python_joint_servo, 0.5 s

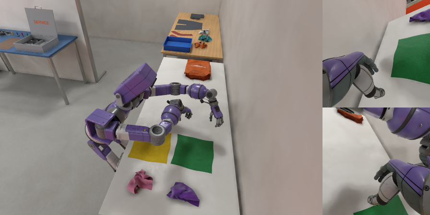R joints 120 -10 -88 85 -114 63 -140, 421 277 948, 0 -1 -100, 50 86 0, 50, tips 15 15 124, 21 79 126, 4 80 126, -13 80 122. L joints 105 51 -59 65 91 -70 -30, 646 324 947, 0 0 -100, -79 62 0, 50, tips 15 -14 125, 21 -79 125, 4 -79 125, -13 -80 122. Torso joints 371. Base. Camera 674 -750 1956, -30 69 -66, 91 41 2
right.servo_j([2.098, -0.176, -1.530, 1.487, -1.984, 1.101, -2.435])
right.gripper.move(0.050)
right.move_thumb(0.015, 0.015, 0.124)
right.move_index(0.021, 0.079, 0.126)
right.move_middle(0.004, 0.080, 0.126)
right.move_ring(-0.013, 0.080, 0.122)
left.servo_j([1.830, 0.889, -1.025, 1.131, 1.585, -1.218, -0.528])
left.gripper.move(0.050)
left.move_thumb(0.015, -0.014, 0.125)
left.move_index(0.021, -0.079, 0.125)
left.move_middle(0.004, -0.079, 0.125)
left.move_ring(-0.013, -0.080, 0.122)
torso.move(0.371)
base.move(0.000, 0.000, 0.000)

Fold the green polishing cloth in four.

right.servo_j([2.098, -0.177, -1.530, 1.485, -1.984, 1.101, -2.437])
right.move_thumb(0.015, 0.014, 0.124)
left.servo_j([1.830, 0.888, -1.024, 1.129, 1.585, -1.218, -0.530])
left.move_middle(0.004, -0.080, 0.125)
left.move_ring(-0.013, -0.079, 0.122)
base.move(0.009, -0.034, 0.000)
